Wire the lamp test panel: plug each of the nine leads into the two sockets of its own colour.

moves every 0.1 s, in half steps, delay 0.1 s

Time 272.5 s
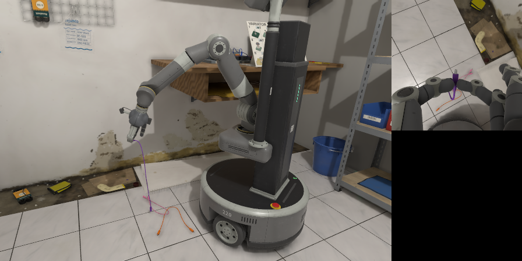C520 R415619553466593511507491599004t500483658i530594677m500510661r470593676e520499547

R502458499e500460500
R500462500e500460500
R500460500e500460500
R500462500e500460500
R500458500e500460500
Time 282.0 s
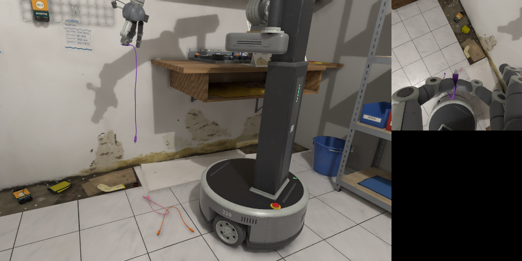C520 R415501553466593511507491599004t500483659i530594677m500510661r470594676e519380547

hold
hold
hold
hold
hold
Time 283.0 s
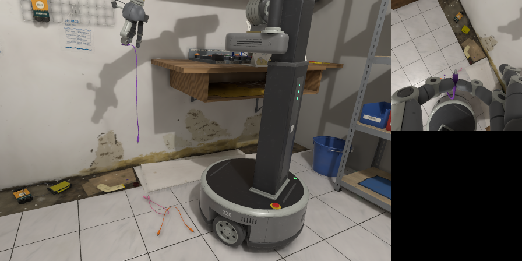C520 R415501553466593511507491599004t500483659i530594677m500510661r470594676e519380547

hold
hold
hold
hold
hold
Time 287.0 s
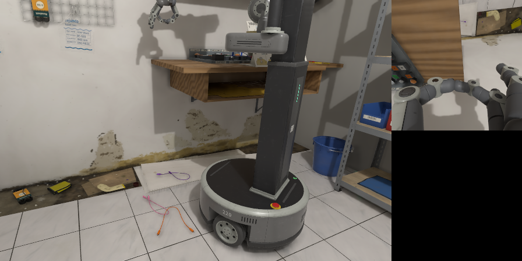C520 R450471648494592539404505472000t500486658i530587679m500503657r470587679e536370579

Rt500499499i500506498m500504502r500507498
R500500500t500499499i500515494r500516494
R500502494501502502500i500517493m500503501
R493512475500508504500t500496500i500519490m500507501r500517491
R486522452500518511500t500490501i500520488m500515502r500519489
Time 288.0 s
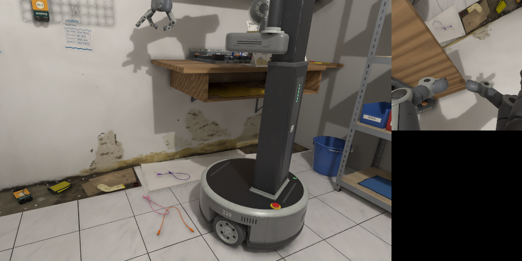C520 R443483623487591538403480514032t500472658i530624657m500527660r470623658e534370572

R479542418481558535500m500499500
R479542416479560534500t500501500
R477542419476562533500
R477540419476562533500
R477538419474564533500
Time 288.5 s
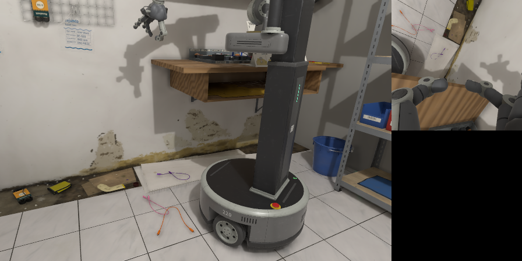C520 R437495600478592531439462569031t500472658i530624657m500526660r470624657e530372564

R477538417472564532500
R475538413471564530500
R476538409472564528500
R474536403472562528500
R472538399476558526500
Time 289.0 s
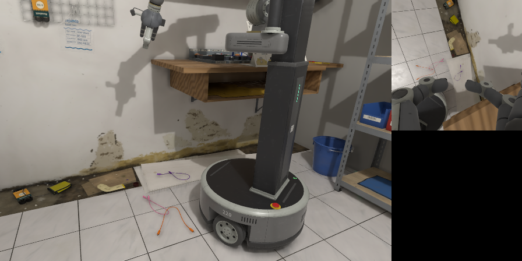C520 R431505577469592523496474596031t500472658i530624657m500526660r470624657e526375555

R473538401479550523500
R477532417485534516500
R482524443491520510500
R492512473495510504500
hold
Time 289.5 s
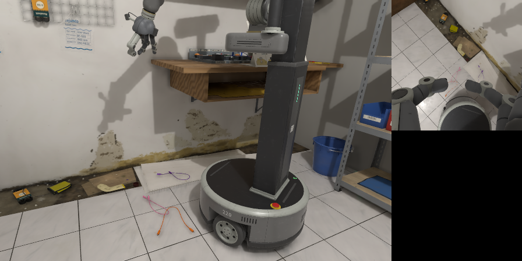C520 R425514556463590522533491594031t500472658i530624657m500526660r470624657e521382538

hold
R501500502
hold
R500504500
R500512500e502512499
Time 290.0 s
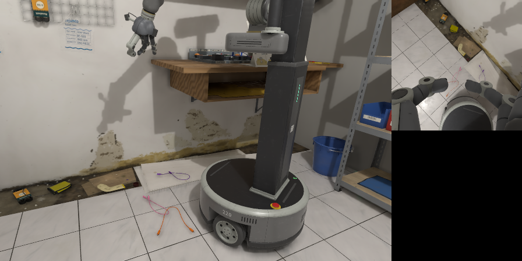C520 R425514555463590522533491594031t500472658i530624657m500526660r470624657e521382537

R500520500e502520499
R500524500e503526501
R500528500e503530501
R500538500e502538499
R500544500e499542498
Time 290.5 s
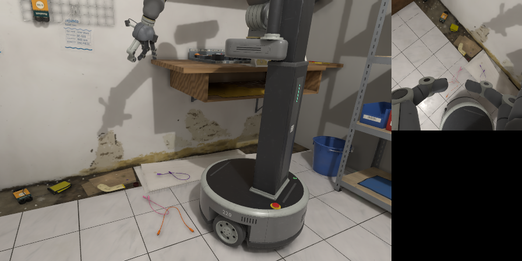C520 R425522555463590522533491594031t500472658i530624657m500526660r470624657e521390537

R500548500e497544497
R501550502e495544498
R501544502e499542498
R500540500e502540499
R502540499e501540502
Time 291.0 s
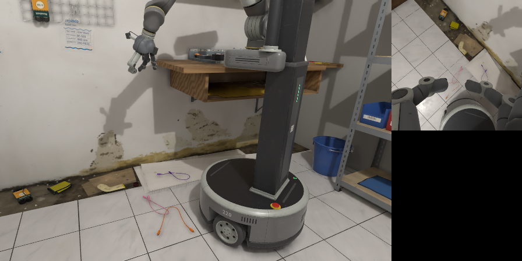C520 R425534555463590522533491594031t500472658i530624657m500526660r470624657e520400536

R500540500e501540502
R500540500e500540500
R500538500e502538499
R500540500e500540500
R500540500e503540501
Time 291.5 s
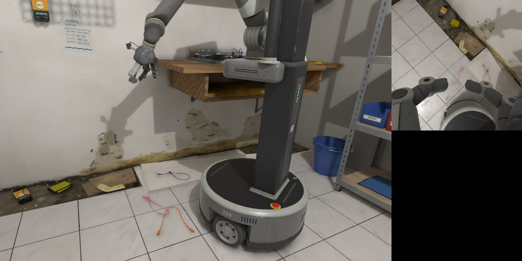C520 R425545555463590522533491594031t500472658i530624657m500526660r470624657e520412536

R500540500e503540501
R500538500e503540501
R500542500e500540500
R500542500e500540500
R500542500e499540498
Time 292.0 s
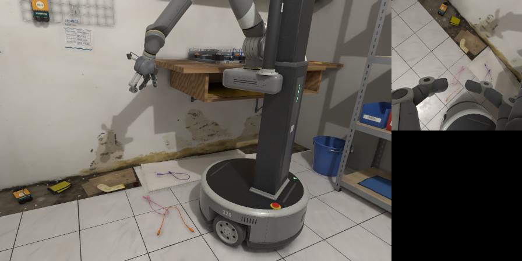C520 R425558555463590522533491594031t500472658i530624657m500526660r470624657e520426536

R500536500e502538499
R500538500e502538499
R501540502e503538501
R501542502e500540500
R500540500e502538499
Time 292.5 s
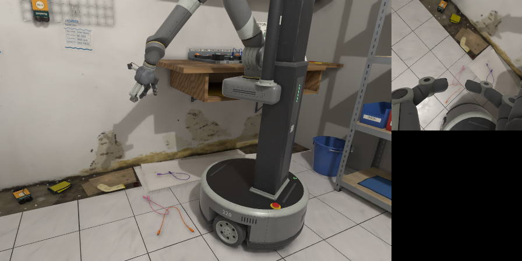C520 R425568556463590522533491594031t500472658i530624657m500526660r470624657e520435536

R500536500e503538501
R500538500e503540501
R500540500e503540501
R500544500e500542500
R500542500e500542500
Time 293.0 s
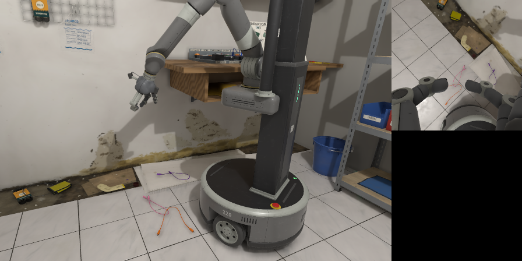C520 R425581555463590522533491594031t500472658i530624657m500526660r470624657e520448536

R500542500e500542500
R500542500e502540499
R500540500e502540499
R500540500e502540499
R500540500e500540500
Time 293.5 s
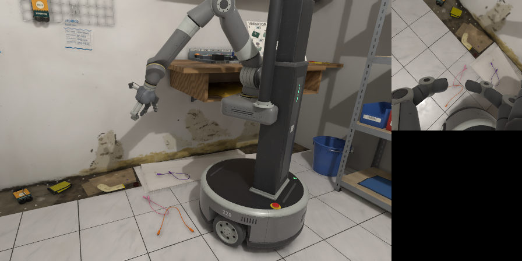C520 R425591555463590522533491594031t500472658i530624657m500526660r470624657e520458536

R500540500e500538500
R500538500e503538501
R500534500e505536502
R500526500e508532503
R500518500e505522502
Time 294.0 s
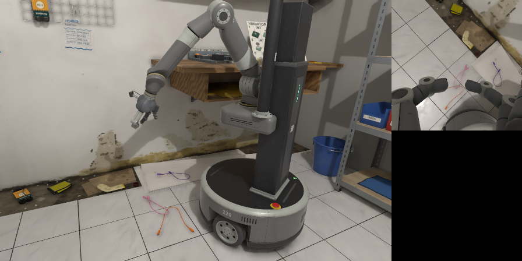C520 R425602555463590522533491594031t500472658i530624657m500526660r470624657e521470537

R501514502e503514501
hold
hold
hold
hold
R502502499
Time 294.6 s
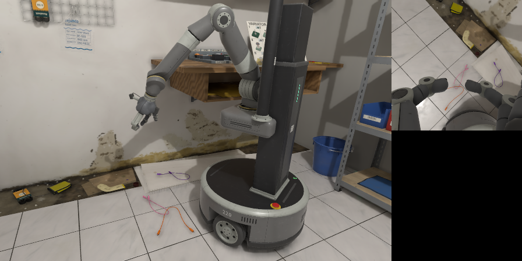C520 R425604556463590522533491594031t500472658i530624657m500526660r470624657e521472537

R502506499
R500514500e500512500
R500520500e501522502
R500526500e503526501
R500530500e502532499
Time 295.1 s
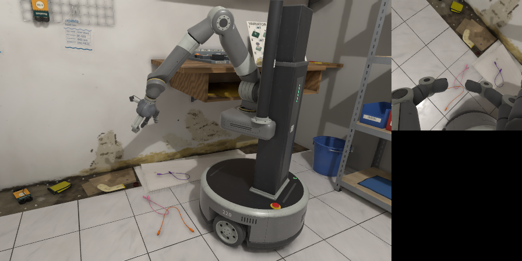C520 R425607555463590522533491594031t500472658i530624657m500526660r470624657e521475537

R500540500e500538500
R500544500e497542499
R500550500e495544498
R500550500e497544497
R500546500e499542498
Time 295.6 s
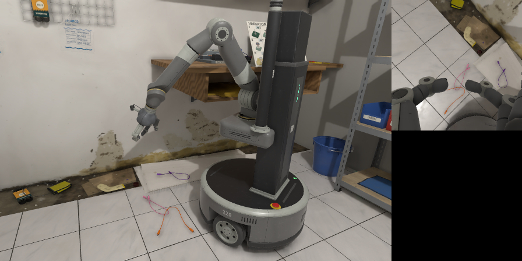C520 R425620555463590522533491594031t500472658i530624657m500526660r470624657e520486537

R500540500e502540499
R500538500e503540501
R500542500e500542500
R500540500e502540499
R500540500e502540499
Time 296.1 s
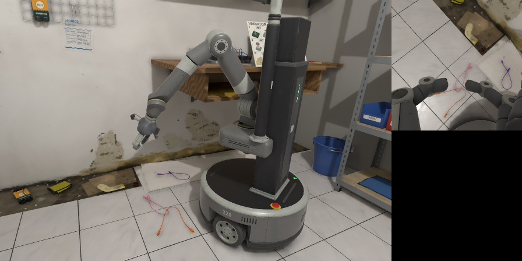C520 R425632555463590522533491594031t500472658i530624657m500526660r470624657e520498536

R500540500e500540500
R500540500e500540500
R500538500e503538501
R500540500e500540500
R500540500e500540500
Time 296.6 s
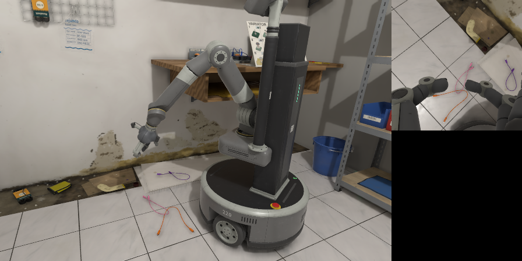C520 R425643555463590522533491594031t500472658i530624657m500526660r470624657e520509536

R500540500e501540502
R500542500e500542500
R500540500e502540499
R500542500e500540500
R500540500e500540500
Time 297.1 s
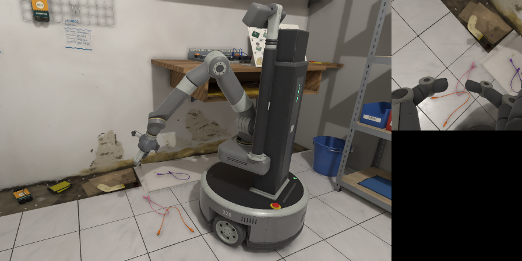C520 R425655555463590522533491594031t500472658i530624657m500526660r470624657e520523536

R500538500e502538499
R500538500e502538499
R500540500e500538500
R500538500e501538502
R500538500e503538501
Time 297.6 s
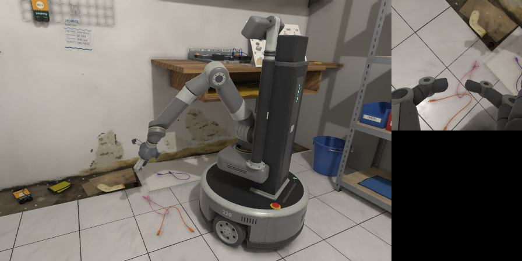C520 R425666555463590522533491594031t500472658i530624657m500526660r470624657e520534536

R500540500e502540499
R500542500e500542500
R500542500e500542500
R500542500e500542500
R500540500e502540499
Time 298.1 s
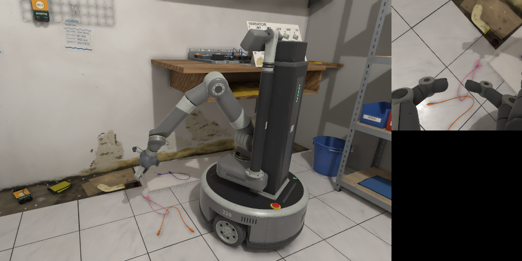C520 R425678555463590522533491594031t500472658i530624657m500526660r470624657e520546536

R500540500e502540499
R500542500e500540500
R501540502e500540500
R501538502e503538501
R500532500e505536502
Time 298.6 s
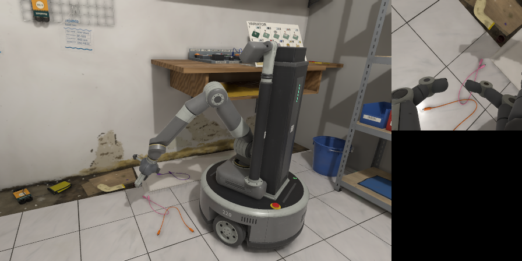C520 R425688556463590522533491594031t500472658i530624657m500526660r470624657e520555536

R500526500e508532503
R500520500e505524502
R500514500e500514500
hold
hold
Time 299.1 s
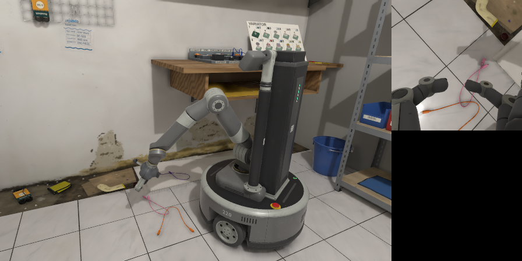C520 R425694555463590522533491594031t500472658i530624657m500526660r470624657e521562537

hold
hold
R510502520505500502500t500501500m500499500
R520502542514502503500t500504499i500498502m500494498r500498502
R520492557530502501500t500503500i500501500m500497500r500501500
R516484569543502501500t500504499i500499501m500494498r500499501e515534411
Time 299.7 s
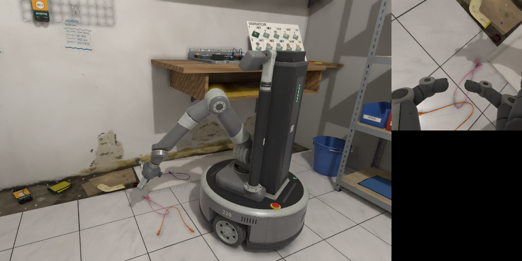C520 R427694562462588529534484593026t500473657i530624657m500523659r470624658e522563534

R520498585542498503500t500509496i500494505m500486494r500495504e507546412
R528522601534494504500t500500499i500499500m500498500r500499500
R534542607527490503500t500505498i500500499m500492497r500500499
R538550603520486501500t500497502i500505496m500507504r500507494
R541556600514484497500t500498502m500506503
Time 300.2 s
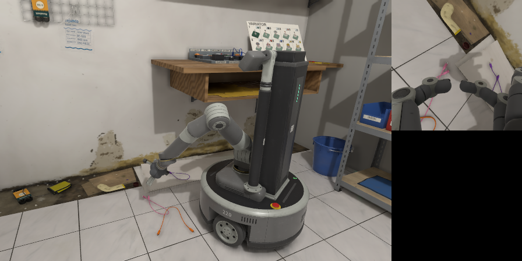C520 R434699588458574552529457585013t500478656i530617663m500515656r470617663e522575513

R542558599510482492500
R547560600505480490500i500505496r500504496e432574502
R552560596501480487500e426566526
R557560592497478482500i500503497e423548557
R559558587494476479500r500504496e423532585
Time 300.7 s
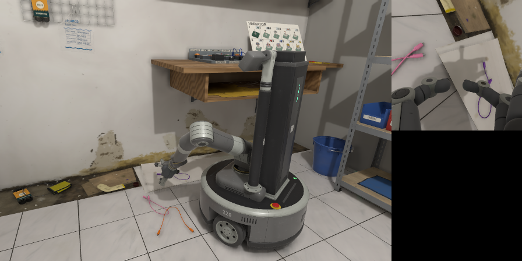C520 R448716618456577547505450587022t500476657i530622659m500521660r470621660e501597515

R566558584487476473500i500503497e428516613
R571556578482476470500e438502629
R574552570479478467500e452498636
R573542566476478466500e465500633
R570530565474478467500e474508623
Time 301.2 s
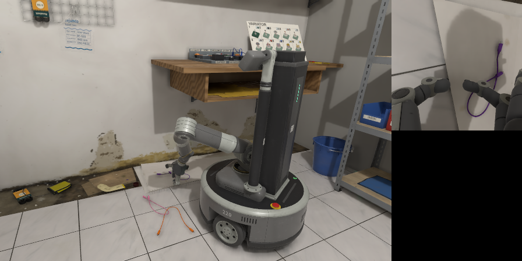C520 R467732638473593524472468591022t500476658i530622659m500521660r470622659e484600549

R570514565476474466500e483516612
R567480564480462469500e493506588
R562454562486456473500e501502570
R549474556490468480500e497512553
R532506545495484487500
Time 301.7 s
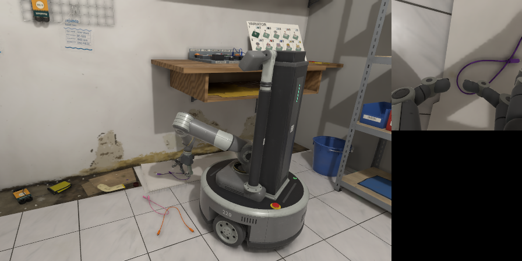C520 R485728655494600503440494580022t500476658i530622659m500521660r470622659e482603572

R516514526499494492500
R504504509
R498500501
hold
hold
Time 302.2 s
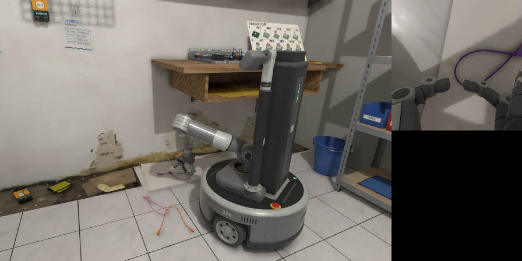C520 R487730659498600502437497578022t500476658i530622659m500521660r470622659e481605575

hold
R498522501501494502500
R498544501501490502500
R500552500500488500500
R500546500500490500500
R499534498
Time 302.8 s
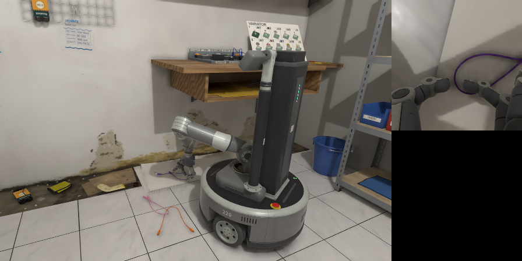C520 R487737659497600502433496574022t500476658i530622659m500521660r470622659e480610578

R500518500
R500508500i500504496
R500504500i500505495
Rt500500501
hold
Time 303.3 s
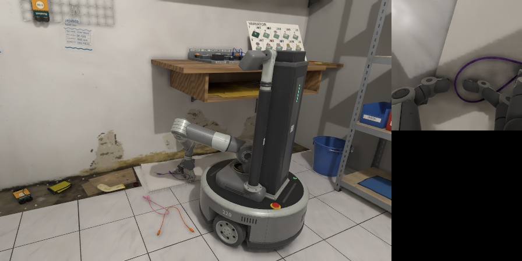C520 R487742659497600502431496572022t500476657i530623659m500521660r470622659e479613579

Rt500500502i500505495
Ri500505495
Ri500505494
Rt500500502i500506493
Ri500506493
